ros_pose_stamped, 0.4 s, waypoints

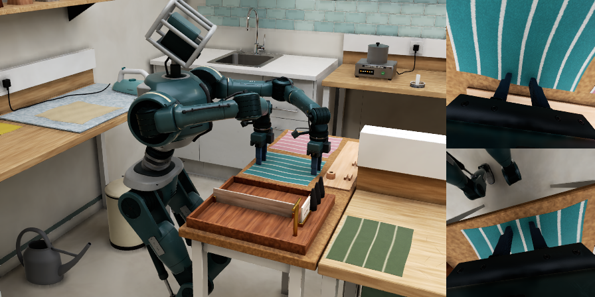R 313 141 893, 0 0 -100, 13 99 0, 35. L 531 118 893, 0 0 -100, 13 99 0, 37. Base. Camera 797 -1597 1642, -32 87 -36, 94 35 0
right_pose: {position: {x: 0.3127, y: 0.1414, z: 0.8932}, orientation: {x: -0.064, y: -0.998, z: 0.002, w: 0.000}}
right_gripper: {position: 0.0349}
left_pose: {position: {x: 0.5309, y: 0.1179, z: 0.8932}, orientation: {x: -0.063, y: -0.998, z: 0.000, w: 0.001}}
left_gripper: {position: 0.0375}
base: {forward: 0.0000, left: 0.0000, turn_left: 0.000}

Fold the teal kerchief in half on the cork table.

right_pose: {position: {x: 0.3127, y: 0.1415, z: 0.8884}, orientation: {x: -0.064, y: -0.998, z: 0.005, w: 0.002}}
right_gripper: {position: 0.0378}
left_pose: {position: {x: 0.5317, y: 0.1179, z: 0.8892}, orientation: {x: -0.066, y: -0.998, z: 0.003, w: 0.003}}
left_gripper: {position: 0.0371}
base: {forward: 0.0001, left: -0.0002, turn_left: 0.000}
